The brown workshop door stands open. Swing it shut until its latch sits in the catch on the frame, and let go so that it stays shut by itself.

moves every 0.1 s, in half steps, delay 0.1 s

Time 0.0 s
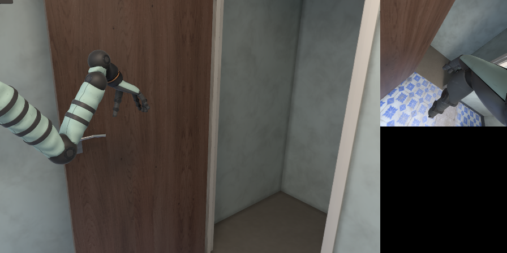C521 R444609578500600500576500564096t515488623i526605624m505606625r484606622l460602603e399622516

hold
R487504502502494498500
R467512504509486498500
R446520506513480496500
R434526506516476493500
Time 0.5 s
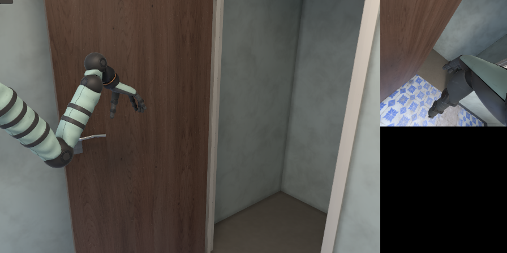C521 R437612579502600506570495571096t515488623i526605624m505606625r484606622l460602603e394627512

R428526507516472491500
R423528508518472493500
R421528510518472491500
R419528507516474489500
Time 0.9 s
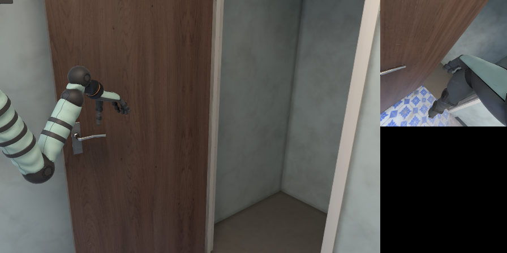C521 R418618582506598521550478584096t515488623i526605624m505606625r484606622l460602603e380635500

R415526509516474489500
R409526509516474489500
R402526510517474487500
R400524510517476485500
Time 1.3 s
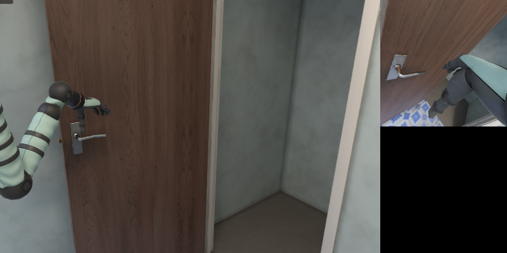C521 R401623584510594533532465588096t515488623i526605624m505606625r484606622l460602603e368640486

R404520511515480486500e470506452
R413516508511482486500e481502470
R411516510509484485500e487502471
R409518507509484483500e492502476
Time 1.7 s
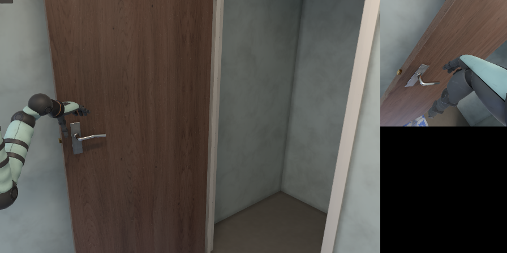C521 R381627586515589544516454588096t515488623i526605624m505606625r484606622l460602603e364641477

R404514515510484481500e494502487
R397510519510486481500
R398508524508488479500
R404504537504490476500
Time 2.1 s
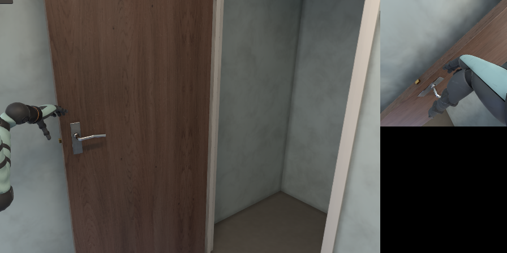C521 R360629590523582552499447585096t515488623i526605624m505606625r484606622l460602603e362641477

R411500553503492474500
R424496569503498474500
R443494579499502473500
R466490583497504473500
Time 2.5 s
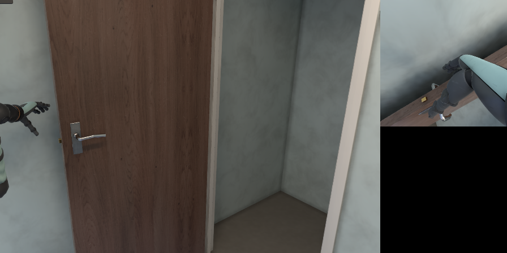C521 R343629605538575553486448584096t515488623i526605624m505606625r484606622l460602603e350638492

R493490580496506477500
R525490574497510481500
R545486565499514486500
R550488550500516490500
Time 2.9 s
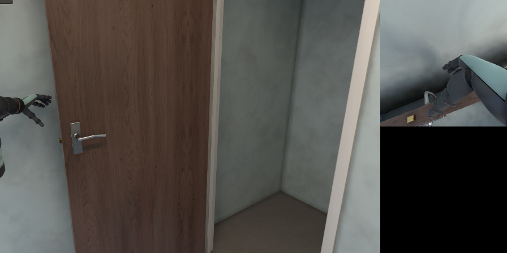C521 R347626621554569548485452587096t515488623i526605624m505606625r484606622l460602603e343632507

R543492532501512492500
R524496515501506496500
R507500503
hold
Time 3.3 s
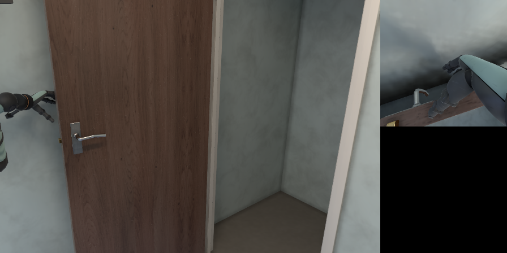C521 R353625626559567545489452587096t515488623i526605624m505606625r484606622l460602603e343630511

hold
R509500485
R518500471
R521502463
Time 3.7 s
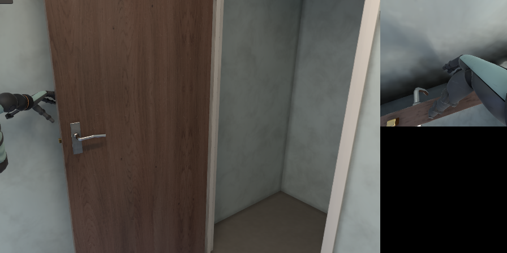C521 R355625622559567545489452587096t515488623i526605624m505606625r484606622l460602603e345631509

R521500463502500500500
R531502455507502505500
R537504446511502508500
R547506435515500509500
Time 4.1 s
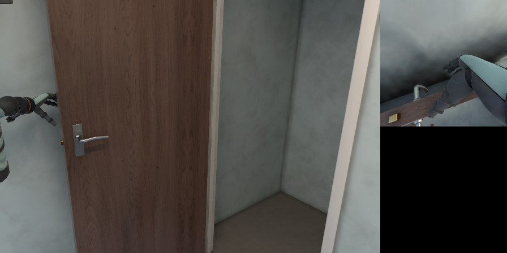C521 R361625613557567547490449585096t515488623i526605624m505606625r484606622l460603603e350636499

R557506425514500511500
R566504419512502510500
R573504416512502510500l500498501
R576504419510504510500
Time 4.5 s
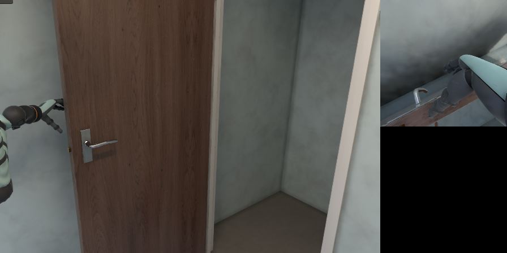C521 R375626596552566553494440580096t515488623i526605624m505606625r484606622l460602603e361641478

R578502421508506510500
R579500425507510507500
R581502428505512505500l500499501
R583500434503514505500
